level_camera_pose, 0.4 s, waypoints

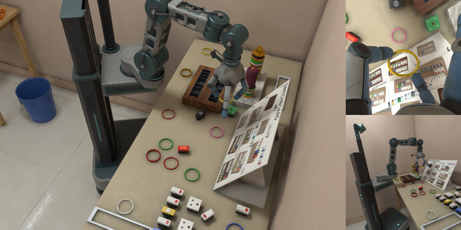R 204 912 935, 1 100 0, 98 -1 -18, 55, tips 0 -37 157, 114 0 147, 0 37 158, -114 0 146. Base. Camera 1134, 0 74 67, 100 0 0
R551728484501600500598499482055t500500500i500500500m500500500r500500500 B500500500

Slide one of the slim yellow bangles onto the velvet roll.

R571723512500600500596500528040t500502500i500500499m500496499
